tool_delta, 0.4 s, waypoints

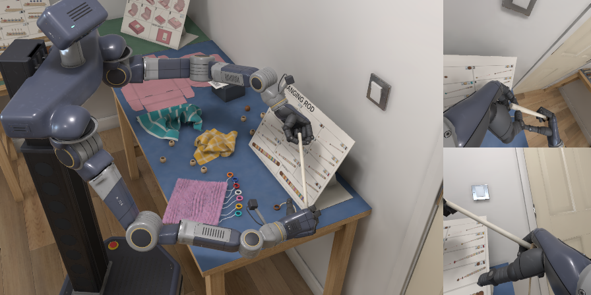R 251 1049 987, 53 40 75, 78 -57 -25, 32, tips 60 -13 115, 19 35 72, 5 33 87, -9 37 59, -15 24 69. L 218 907 1117, -2 55 -83, -89 -39 -24, 1, tips 18 -34 106, 19 -56 108, 7 -44 67, -10 -42 59, -22 -40 54. Base. Camera 1953, -1 63 78, 100 2 0

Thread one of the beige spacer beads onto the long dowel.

R500500500500500500501t500500501i500502497m500500501r498500500l502500499 L500500500500500500508t500507502i499491500m500500502r500500502l500500502 B500500500
